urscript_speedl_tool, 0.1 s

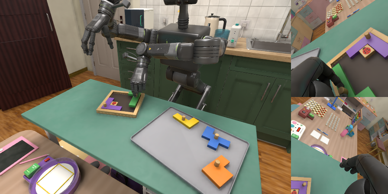R -193 177 670, 0 100 0, -63 0 -77, 96, tips 15 -12 123, 21 106 124, 4 106 125, -13 107 122, -28 104 102. L -50 409 678, -2 100 -1, 27 2 96, 2, tips 15 -34 124, 16 -58 125, 7 -44 67, -10 -40 60, -20 -38 56. Camera 460, 0 53 85, 100 0 0

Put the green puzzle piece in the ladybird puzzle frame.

speedl(in_tool([0.000, 0.000, 0.000, 0.00, 0.00, 0.00]), a=5) # right
rq_move(0) # right
set_thumb([0.000, 0.000, 0.000]) # right
set_index([0.000, 0.000, 0.000]) # right
set_middle([0.000, 0.000, 0.000]) # right
set_ring([0.000, 0.000, 0.000]) # right
set_little([0.000, 0.000, 0.000]) # right
speedl(in_tool([-0.004, 0.007, 0.035, 0.00, 0.00, 0.00]), a=5) # left
rq_move(255) # left
set_thumb([0.000, 0.000, 0.000]) # left
set_index([0.000, 0.000, 0.000]) # left
set_middle([0.000, 0.000, 0.000]) # left
set_ring([0.000, 0.000, 0.000]) # left
set_little([0.000, 0.000, 0.000]) # left
